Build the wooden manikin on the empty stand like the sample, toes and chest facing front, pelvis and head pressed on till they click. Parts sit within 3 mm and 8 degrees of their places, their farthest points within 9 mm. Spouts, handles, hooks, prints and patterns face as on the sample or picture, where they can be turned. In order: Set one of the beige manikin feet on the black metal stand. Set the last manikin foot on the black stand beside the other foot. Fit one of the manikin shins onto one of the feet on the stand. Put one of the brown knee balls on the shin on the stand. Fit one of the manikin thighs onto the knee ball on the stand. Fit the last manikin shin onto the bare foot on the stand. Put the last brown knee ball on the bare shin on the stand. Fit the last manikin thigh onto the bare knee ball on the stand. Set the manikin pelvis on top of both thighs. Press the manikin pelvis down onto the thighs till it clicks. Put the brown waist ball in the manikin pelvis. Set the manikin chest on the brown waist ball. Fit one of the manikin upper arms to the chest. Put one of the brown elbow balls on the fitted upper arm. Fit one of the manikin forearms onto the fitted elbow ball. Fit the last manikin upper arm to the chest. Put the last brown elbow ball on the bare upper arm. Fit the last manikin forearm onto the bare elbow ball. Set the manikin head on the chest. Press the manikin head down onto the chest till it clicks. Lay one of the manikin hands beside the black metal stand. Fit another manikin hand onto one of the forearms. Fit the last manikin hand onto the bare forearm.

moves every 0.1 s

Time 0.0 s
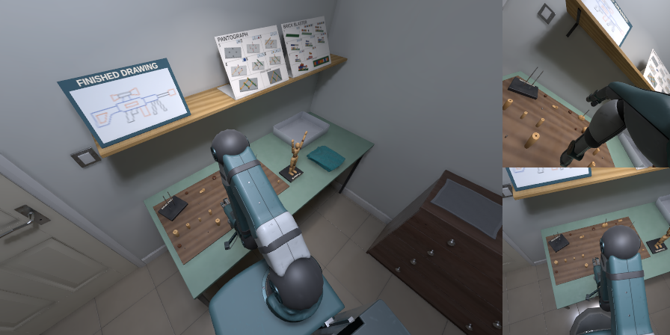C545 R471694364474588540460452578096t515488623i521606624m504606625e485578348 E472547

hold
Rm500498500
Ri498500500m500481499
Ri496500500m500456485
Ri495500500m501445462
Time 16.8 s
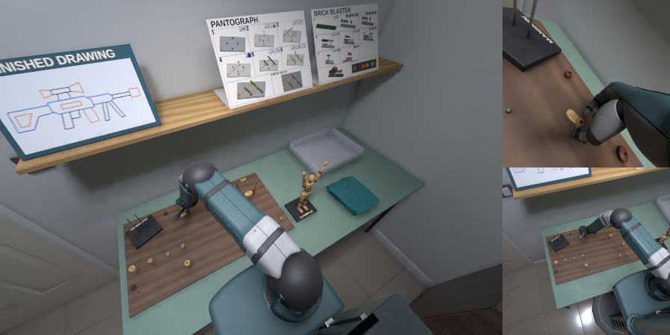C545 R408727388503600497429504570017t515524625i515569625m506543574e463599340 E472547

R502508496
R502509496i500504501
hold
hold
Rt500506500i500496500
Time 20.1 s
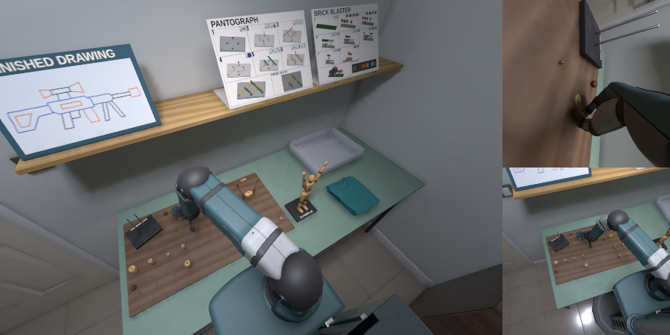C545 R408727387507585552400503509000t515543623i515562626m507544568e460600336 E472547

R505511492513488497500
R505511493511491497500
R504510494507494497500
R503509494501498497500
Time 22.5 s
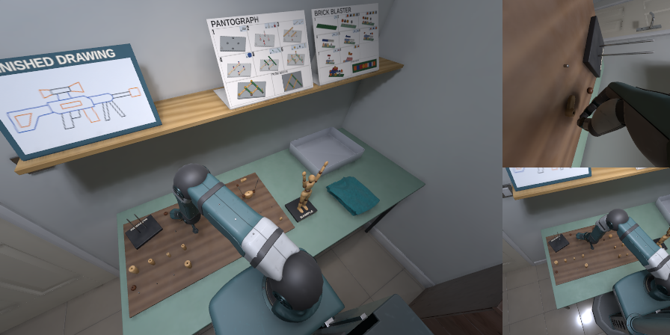C545 R406720384500575566400505494000t516544623i516555624m507544566e459595333 E472547

R474466476500494500500t500499502i500500502m500499508
R471464472500493500500i500499501
R470464471500492500500i500496500
R469465471500493500500i500497499
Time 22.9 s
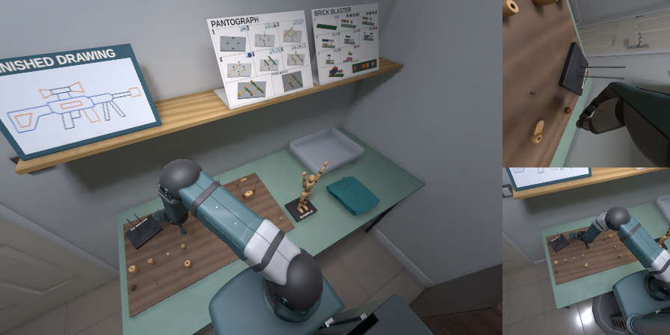C545 R394706373494575566401505484000t515542625i516555626m507543574e457582325 E472547

R467465472499493500500t500506498i501494498m500501499
R466466472500493500500t500505498m500500497
R463467474500493500500i501496499m500500497
R460470477500493500500m500500497
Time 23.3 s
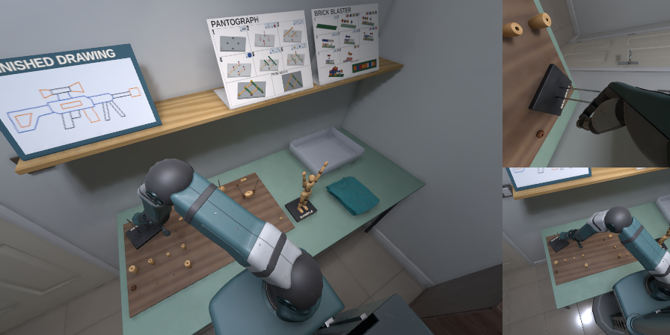C545 R380691361487575565404505474000t515543624i516554625m507543571e456574316 E472547

R457476483500494500500m500500497
R456482488500495500500
R461490494500497500500
R470496499500498500500t500503499
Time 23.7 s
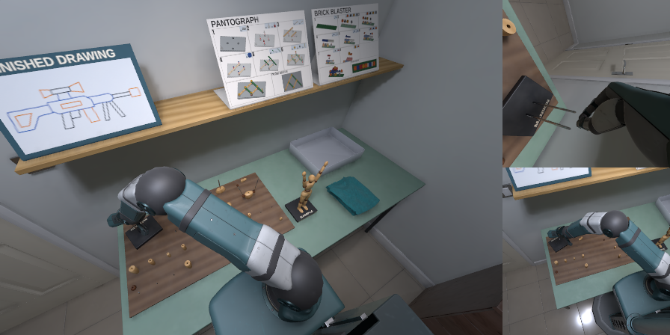C545 R362683356482575563406506467000t515543624i517554626m507543569e453576311 E472547

R483500500
Ri500497499
R500500499500500501500
hold
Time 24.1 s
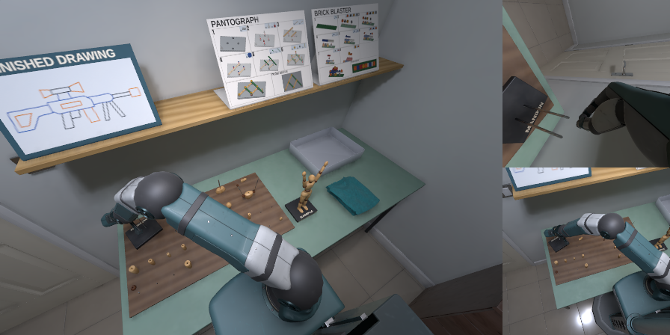C545 R358683356482575563406506466000t515542624i517554626m507543569e452578311 E472547

hold
R505500504498503500500
R511499508495506501500t500497500i500503500m500500501
R518499513492509501500t500485501i499514501m500500504
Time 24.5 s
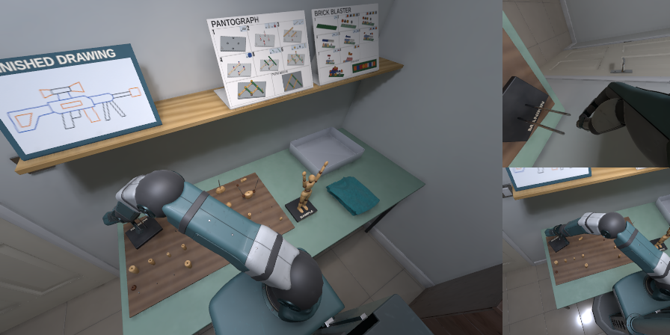C545 R360683358484577561405504470000t515542624i516554626m507543569e453577312 E472547

R523499516491512501500t500478500i499520500m500500502
R526499519490514501500t500480500i499517500m500500502
R527499520489515502500m500500502
R528501520489516502500
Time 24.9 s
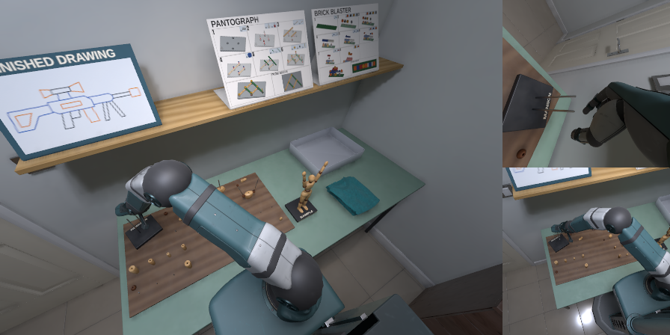C545 R369683364492584553401499486022t515521625i515573626m507543572e457573316 E472547

R528503520489516502500t500499500m500500502
R528505520490515502500
R528507521490516502500
R528509521490516502500
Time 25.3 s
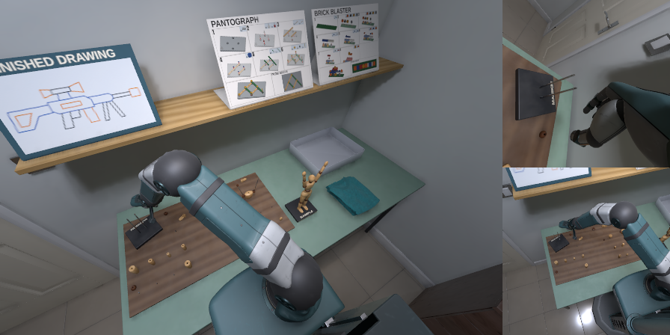C545 R382685372500592538401495513025t515519625i515575626m507543574e461571321 E472547

R528511520490516502500
R528514520491516503500
R528516520491516503500
R527519519491516503500
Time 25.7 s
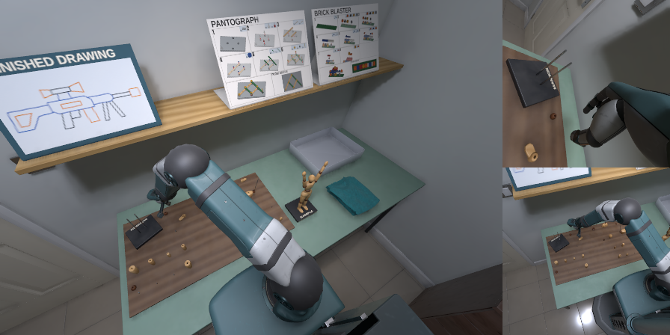C545 R394691380504597524407495536025t515519625i515575626m507543574e464572326 E472547

R527521519491516503500
R528523520491517503500
R528523520492517503500
R527523518492516503500
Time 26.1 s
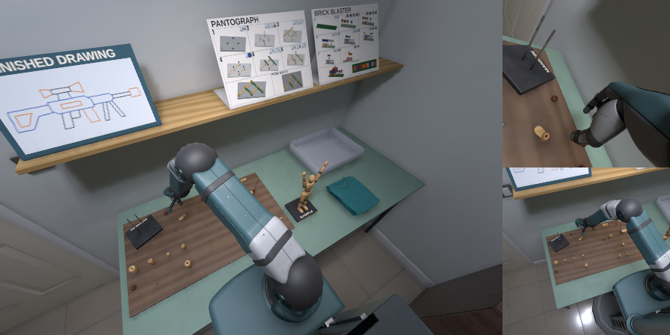C545 R405701387503599510419497559025t515519625i515575626m507543574e467577333 E472547

R525522517493515503500
R521518514494512503500
R516513511496509502500
R509507507498505501500
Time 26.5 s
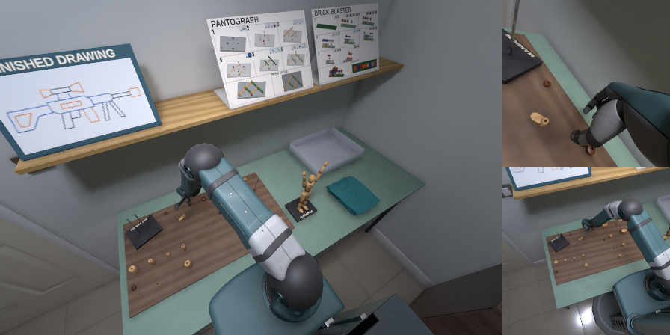C545 R414708393500600500431500573025t515519625i515575626m507543574e469582339 E472547

hold
hold
hold
hold
R498502497501497499500t500502500i500498500
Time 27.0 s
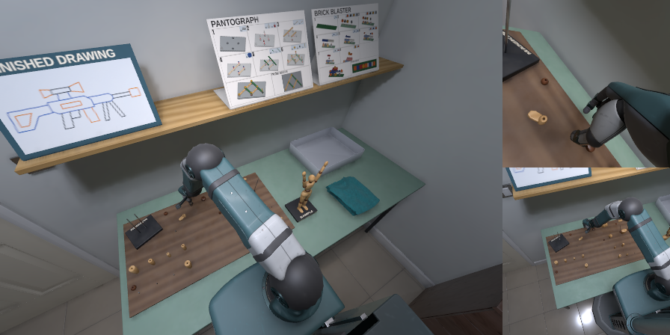C545 R415709393500600500432500574025t515519625i515575626m507543574e469583339 E472547

R495505493503493497500t500506499i500494499m500500499
R493508490504489495500t500501500i500498500m500500501
R491510487505486494500t500505499i500495499m499500500
R489512485506484494500t500500501i500500501m500500501
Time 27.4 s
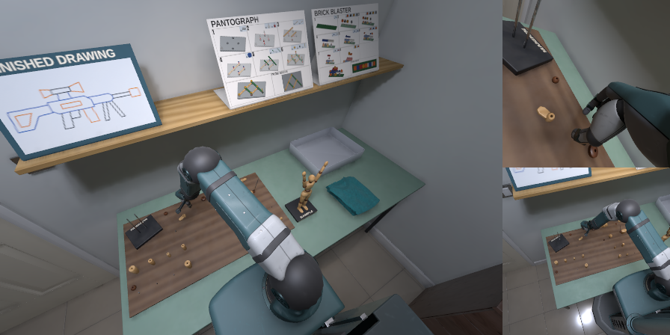C545 R412712390506600506422501563020t515522624i515571625m506543574e467585338 E472547

R489513484507484494500t500500501i499500500
R490512484507484494500t500499500i500501500
R490511486506485494500
R491510488505487495500
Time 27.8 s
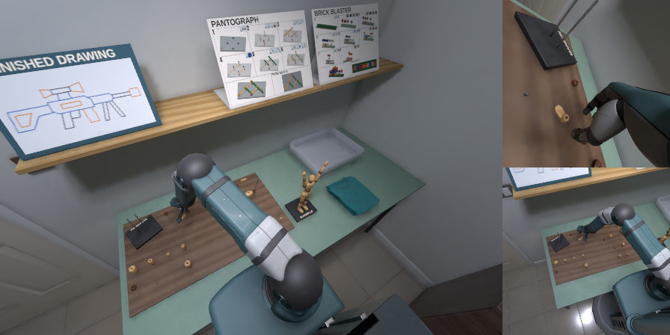C545 R408717384512598518410504543019t515523624i515571625m507543574e463589335 E472547

R494508491504490496500
R497504494
hold
R500500499500500500500
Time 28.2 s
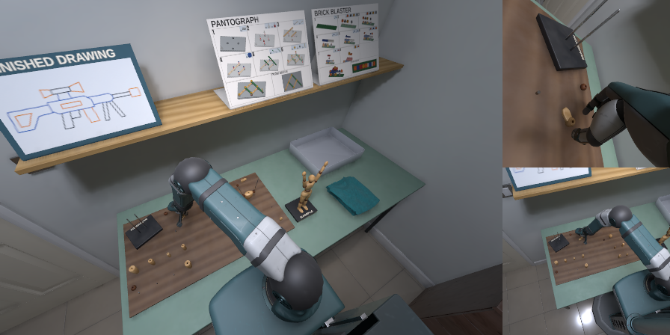C545 R407720382514596522406505535019t515523624i515571625m507543574e461590334 E472547

hold
R500501500
R500508500
R500515500
R500517500
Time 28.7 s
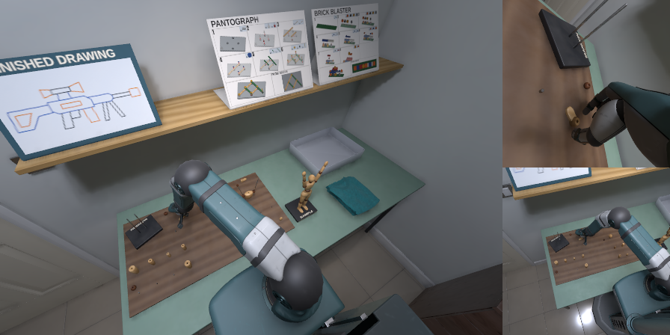C545 R407724382514596522406506535019t515523624i515571625m507543574e461593335 E472547

R500515500
R500509500
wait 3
R500500500
Ri500501500
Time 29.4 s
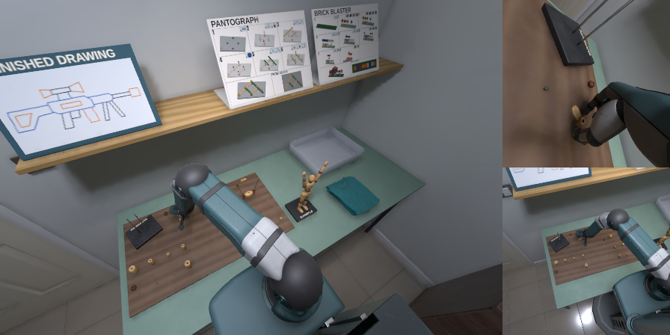C545 R406727382514596522406505535019t515523624i515571625m507543574e460597335 E472547

hold
hold
Rt500505500i500496500
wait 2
Rt500504500i500496500
Rt500504500i500496500
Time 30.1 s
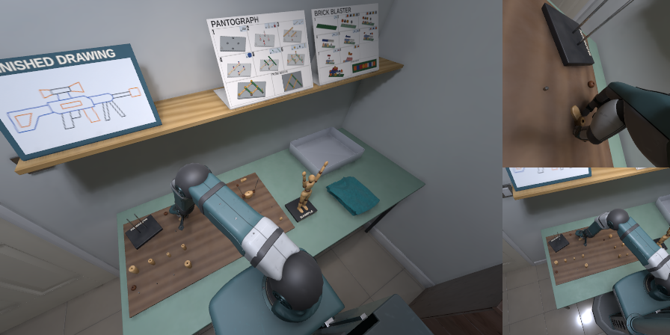C545 R406727382514596522406505535012t515528624i515567625m507543574e460597335 E472547

Ri500495500
Rt500504500i500495500
Ri501495500
Rt500504500i501494500
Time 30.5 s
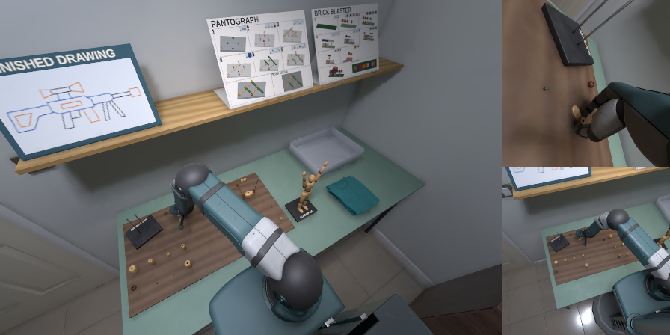C545 R406727382514596522406505535006t515532624i515563626m507543574e460597335 E472547

Rt500502499i501497499
Rt500503499i500496498m500500497
Rt500505498i500494498
R500500499501499500500t500506499m500500497
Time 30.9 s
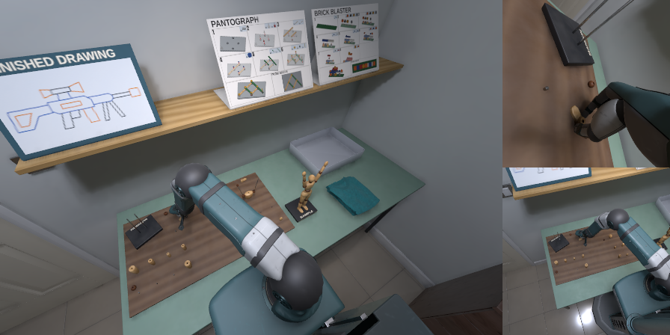C545 R406727382514596522406505535005t515532624i515562625m507543572e460597335 E472547

R500500499503496499500i501495499m500500497
R500500499505493498500
R500500499507490498500
R500500498509489498500
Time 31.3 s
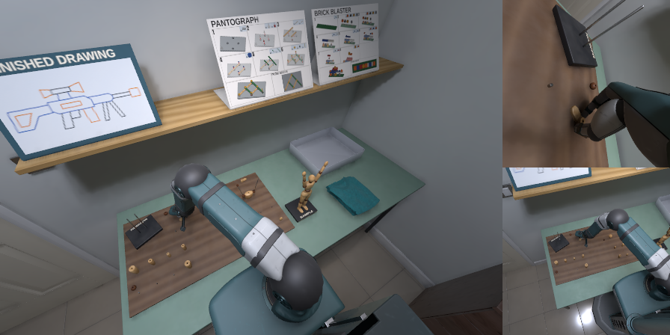C545 R406727381514595528404505528005t515532624i516561626m507543570e459596335 E472547

R501501498510488498500
R501501497511487498500
R501501497512487498500
R501502497513488499500t501505499m500500499
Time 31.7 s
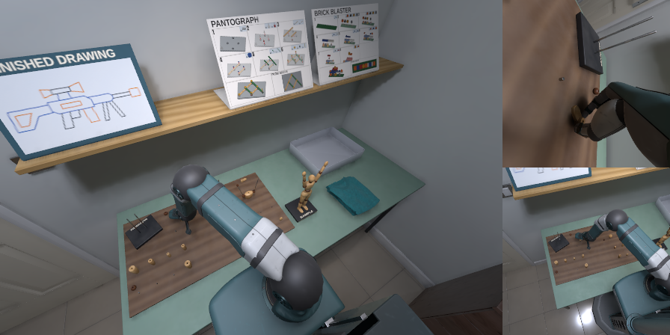C545 R407727381509588547401506509005t515533624i516561626m507543569e459597334 E472547

R501502498513489500500
R502502498513490500500
R502502498514490500500
R501502498511492500500
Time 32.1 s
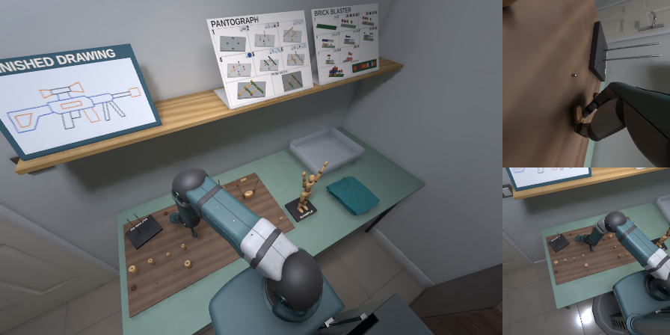C545 R407727381500576564400505494005t515533625i516561626m507543569e458599333 E472547

R500501499507496501500
R500501500502499501500
R500500500497502500500
R500500501495503499500
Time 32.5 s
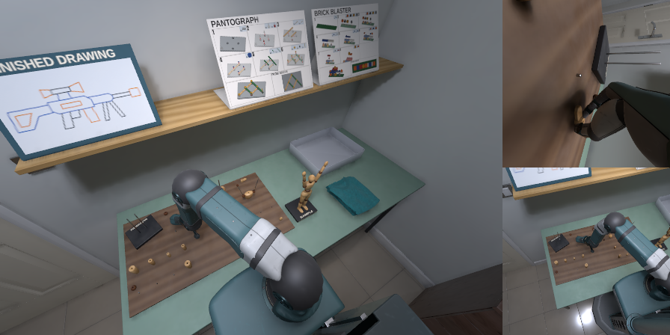C545 R407727380498574567400505492005t515533625i516561625m507543569e457600333 E472547

R500500501
Rt502505499i500495499
hold
hold
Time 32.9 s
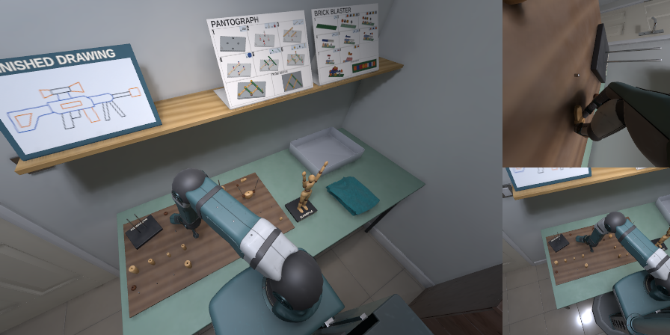C545 R407727381500576565400505493005t515533625i515562626m507543569e457600333 E472547

Rt503509498i501491498m500500499
R500499500t503512497i502489497m500500497
R499491499
R497481498500499500500t503511496i502489496m500500497
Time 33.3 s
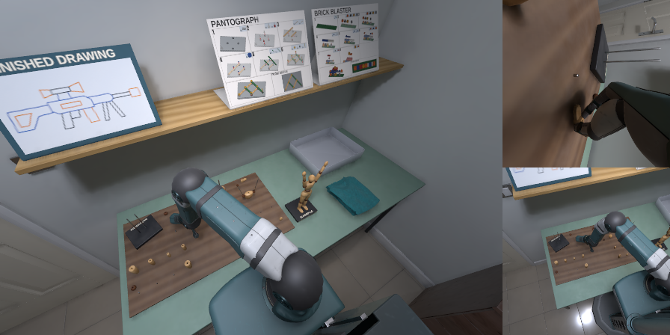C545 R407725380500576565400505493001t516535624i516559625m507543566e458598333 E472547

R491473491500497500500t501510497i501490497m500501498
R483469484500496500500t499503499m500501498
R477466478500494500500t499503499
R473464476500493500500t498499502i500501502m499499510
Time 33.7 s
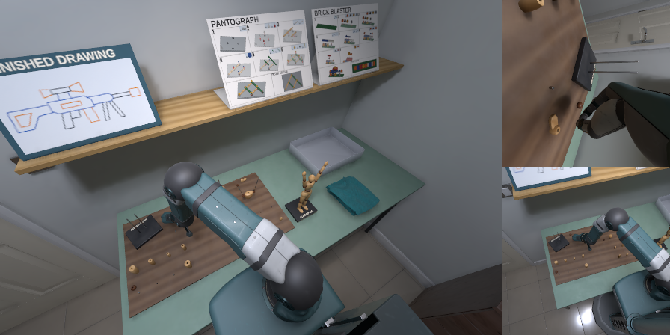C545 R401715376497576565401505489000t517541623i517553624m507544564e457587328 E472547

R471463475500493500500
R471463474500493500500t499501501i500499501
R470464475500494500500i500497500
R472469479499495500500t500504499i500495499
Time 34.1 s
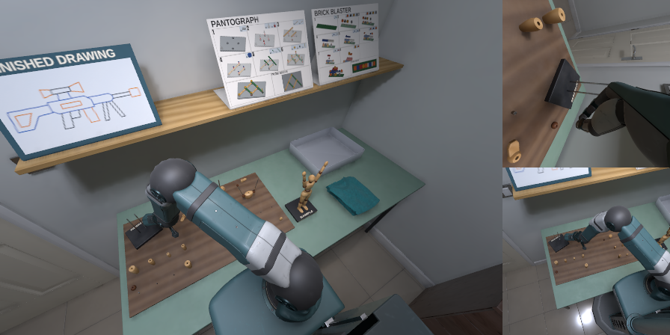C545 R388697364489575565403506477000t515540624i516553626m506543574e457576319 E472547

R483483488500497500500t500508498i501491497m500500497
hold
Rt500504499i501496499m500500497
Rm500500497
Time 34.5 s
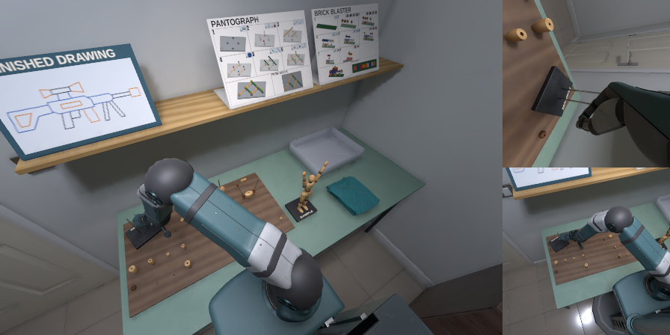C546 R383693361487575564403506475000t515541624i516552626m506543571e457573316 E472547

R503503502t500502499i500498499
R508509507500502500500t500494500i499506500m500500501
R515517513500504501500t500485500i498517500m500500504
R521524518500505501500t500483500i499518500m500500505
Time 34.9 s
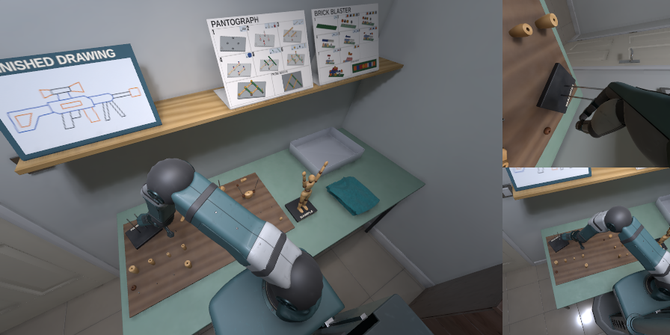C545 R386696364489575565403505477000t515536624i516558626m506543571e457576318 E472547

R526530521500506501500m500500502
R528533524500507501500m500500501
R529533525500507501500
R528532524500507501500
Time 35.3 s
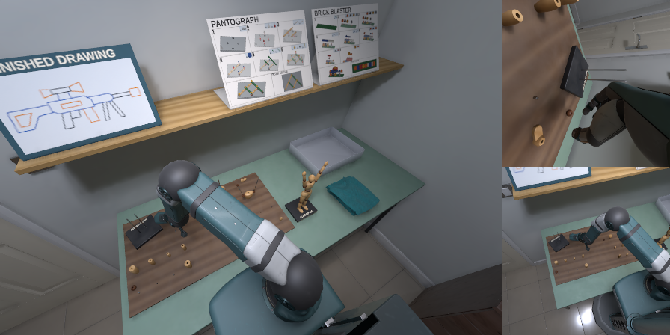C545 R398710373494575565401504487019t515523624i515571626m506543574e457585326 E472547

R525528520500506501500
R519522516500505501500
R513514511500503500500
R506506505
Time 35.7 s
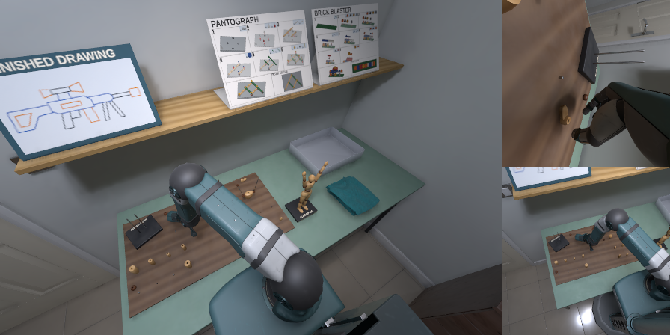C546 R406720380498575566400503494019t515523624i515571626m506543574e458593332 E472547

R502501502
hold
hold
R500508500
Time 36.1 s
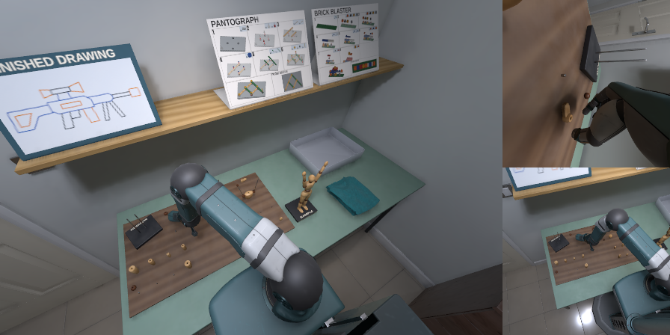C545 R407720380499575566400503494019t515523624i515571626m506543574e458594333 E472547

R500515500
R500518501500501501500
R501515501
R501509500500500500500
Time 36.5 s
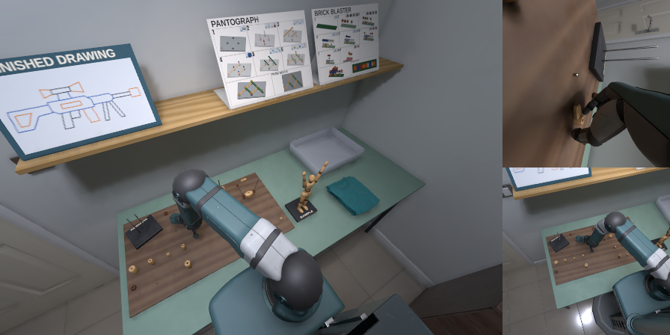C545 R407727381498575566400502495019t515523624i515571626m506543574e458600333 E472547

R500503499
hold
hold
R500501500
R500502500
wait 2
R500502500t500506500i500495500
hold
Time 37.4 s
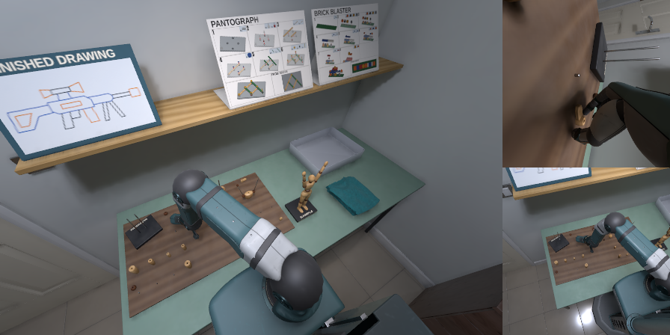C545 R406727381498575566400502495017t515524624i515570626m506543574e457601334 E472547

Ri500494500
Rt500504500i501493500
Rt500504500i501492500
R502502501t500504500i501491499
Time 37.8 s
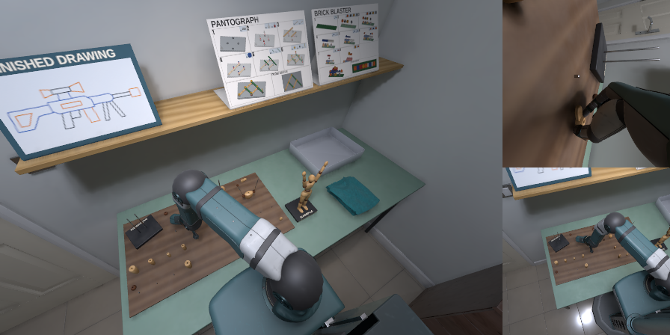C545 R406727381498575566400502495010t515530624i514567627m506543574e457601334 E472547

Rt500504500i502489499
Rt500504500i502489499
Rt500504500i502489499
Rt500502499i501491497
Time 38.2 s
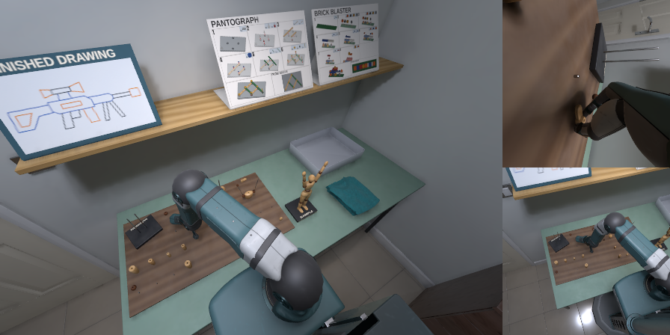C545 R406727381498575566400502495005t515533625i515564627m506543574e457601334 E472547

Rt500506498i502488496m500500498
Rt501511496i503485494m500500497
Ri502485495m500500497
Rm500500497
Rm500500497
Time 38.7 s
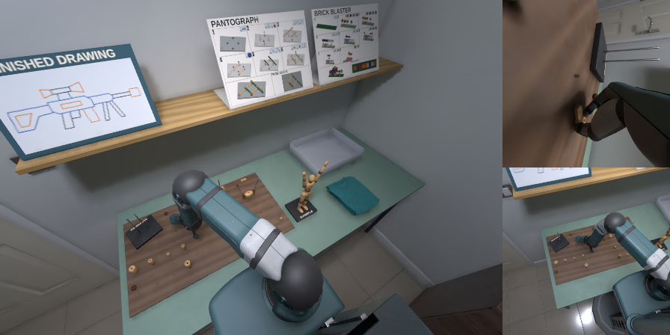C545 R406727381498575566400502495004t515534624i515562626m506544570e457601334 E472547

Rm500500497
hold
R502502500m500500497
R502500500
R502498500
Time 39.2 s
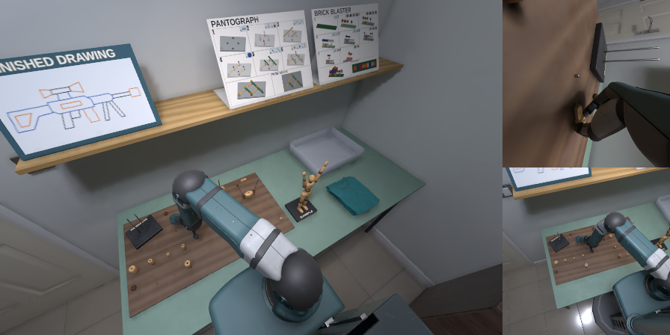C545 R407727380498575566400502495004t515533624i515562626m506544566e457601333 E472547

R501496501m500500497
R500494501t501507498i502490497
R500493500t501505499i501493498m500501498
R500493500t501506499m500501501
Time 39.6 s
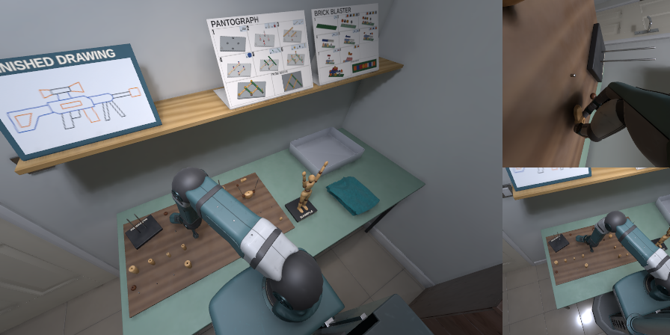C545 R407725380498575566400503495006t516532624i515561626m506544564e458599333 E472547

R500495500m500500502
R500497501
hold
hold
hold
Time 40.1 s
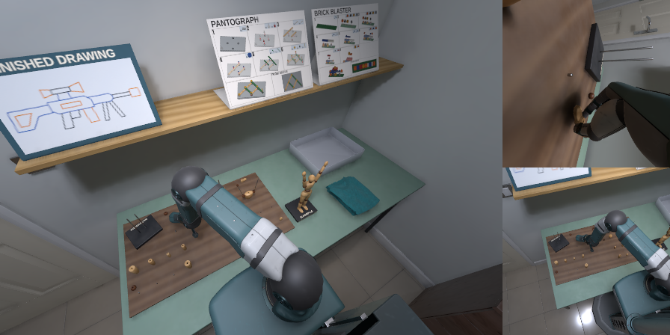C545 R407724381498575566400503495006t516532625i515561626m506544566e458597333 E472547

R497492497500499500500
R493483493500498500500
R486475487500496499500
R481472482500494498500
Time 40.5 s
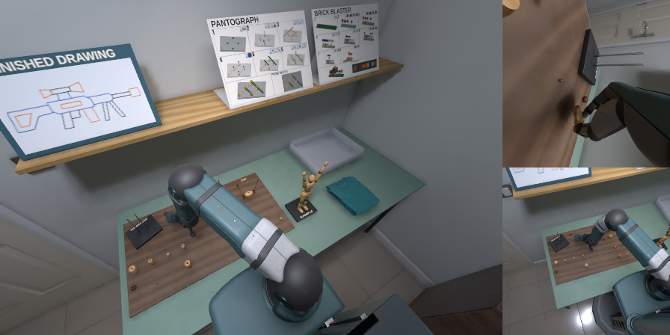C545 R403718378497575566400503492006t516532625i515561626m506544566e457592330 E472547

R476468478500493498500
R474466476500492498500
R472465475501492498500
R472465475501492499500
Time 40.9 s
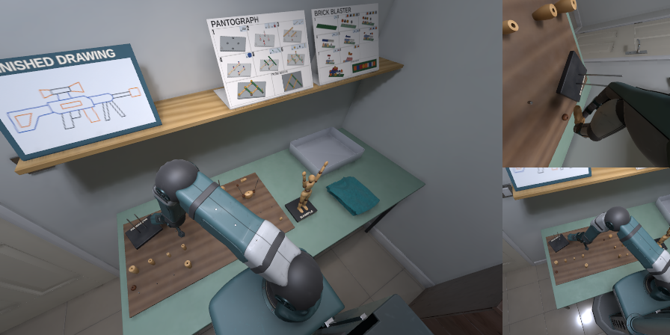C545 R393703368492575566402506481006t516532625i515561626m506544566e457580322 E472547

R470466476500493499500
R468467477500493498500
R465469480500493498500
R462472482501493498500
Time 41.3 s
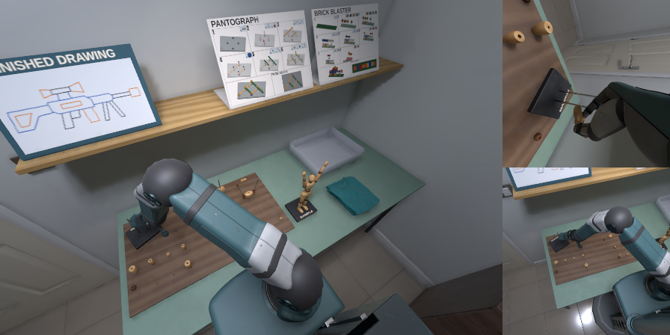C545 R379689359487575565405509470006t516532625i515561626m506544566e457572314 E472547

R460478487501494499500
R460484492500495499500
R465491497500497499500t500508498m500500501
R473497501500498500500
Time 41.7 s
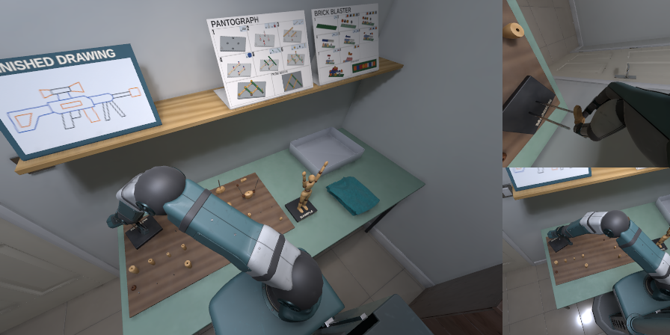C545 R364682355484575564407511464006t516532625i515561626m506544566e454574311 E472547

R485499501t501509497
R495500499t501507498
hold
Rt500507498
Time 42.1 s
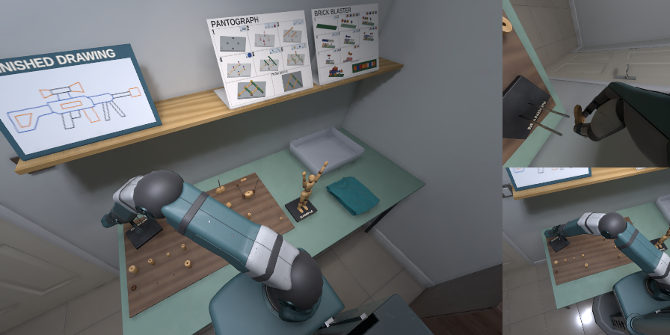C545 R359682356483575564408511463005t516532624i515562626m506544566e452577310 E472547

R501501500
R501506500501500501500
R501511500501499502500
R501511500
